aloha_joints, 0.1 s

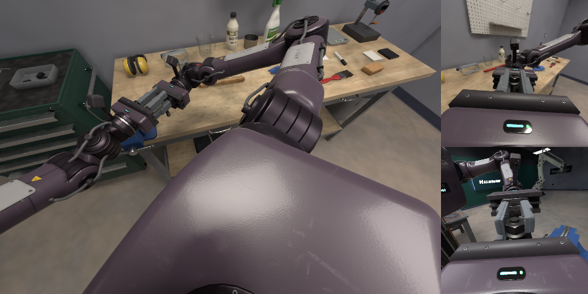R joints 19 90 -44 107 4 71 -112, 417 -233 216, 3 100 0, 100 -3 0, 19. L joints 100 4 -125 93 36 4 -82, 418 -287 249, -3 -100 0, -100 3 0, 21. Torso joints 747. Camera 86 -61 560, 23 -43 -87, -88 -47 0
[1.748, 0.072, -2.188, 1.621, 0.624, 0.063, -1.424, 0.19, 0.327, 1.579, -0.761, 1.875, 0.062, 1.246, -1.953, 0.17, 0.747]

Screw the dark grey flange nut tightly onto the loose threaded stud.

[1.748, 0.070, -2.188, 1.619, 0.625, 0.063, -1.425, 0.00, 0.356, 1.532, -0.733, 1.831, -0.055, 1.254, -2.009, 0.17, 0.747]
